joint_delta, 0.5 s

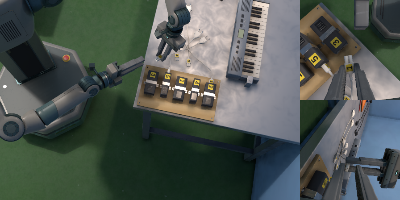R joints 63 -12 -97 85 -138 10 -71, 390 473 905, -9 97 -22, -7 21 97, 24. L joints 5 109 -34 108 122 -51 100, 401 572 883, 9 -29 -95, -97 -25 -1, 19. Torso joints 671. Camera 965 172 2430, -25 16 -95, 47 88 2

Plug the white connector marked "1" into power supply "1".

R498528513547493523501500 L227492754387400509884481
